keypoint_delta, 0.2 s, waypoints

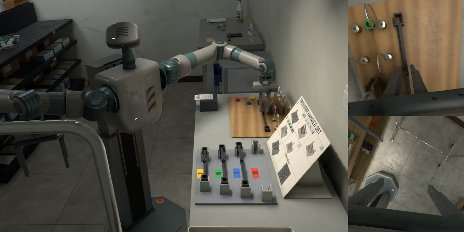R -508 690 979, 0 100 0, -97 0 -26, 128. L 448 908 1730, 0 100 0, -100 0 10, 26. Base. Camera 974, -4 47 88, 100 8 0

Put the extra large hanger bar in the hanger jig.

R499500500502499500502501500 L500539501500499499500499499 B500500500
